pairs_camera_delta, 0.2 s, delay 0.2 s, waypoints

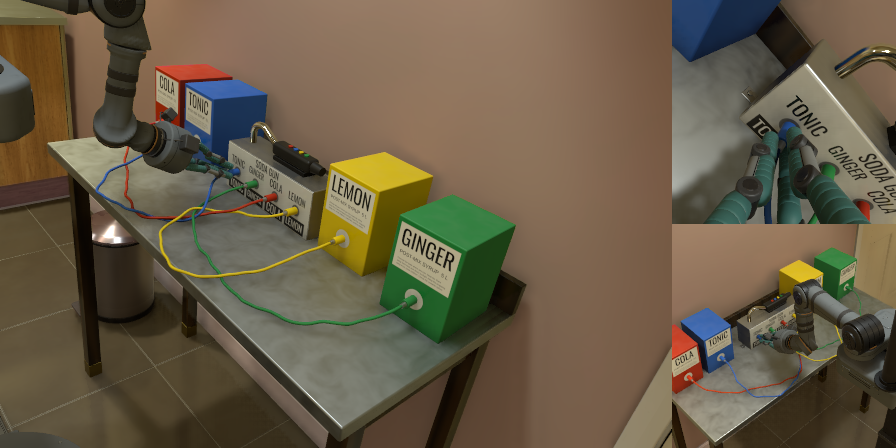R -262 -127 1293, 56 21 80, 47 -88 -10, 12. Camera 605, 15 -87 -47

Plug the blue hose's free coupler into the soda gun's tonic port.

position x=+0 y=+0 z=+0 rotation rx=-0.2 ry=+0.1 rz=+0.3 grip=+16
